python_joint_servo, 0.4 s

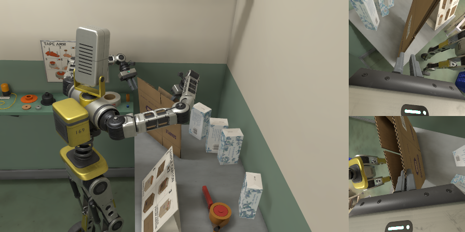R joints 99 27 -88 68 123 -90 -43, 508 -75 382, -20 45 -87, 97 0 -23, 3. L joints 83 64 -85 78 135 -77 -81, 489 273 303, 1 -74 -67, -100 -3 1, 16. Torso joints 481. Base. Camera -602 -1294 1400, 56 61 -56, 76 -65 7
right.servo_j([1.728, 0.478, -1.529, 1.189, 2.149, -1.563, -0.754])
right.gripper.move(0.003)
left.servo_j([1.443, 1.111, -1.488, 1.364, 2.349, -1.339, -1.409])
left.gripper.move(0.016)
torso.move(0.481)
base.move(0.000, 0.000, 0.000)

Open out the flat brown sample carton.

right.servo_j([1.727, 0.481, -1.526, 1.192, 2.152, -1.560, -0.754])
right.gripper.move(0.000)
left.servo_j([1.443, 1.112, -1.488, 1.366, 2.349, -1.337, -1.408])
base.move(-0.002, 0.000, 0.000)
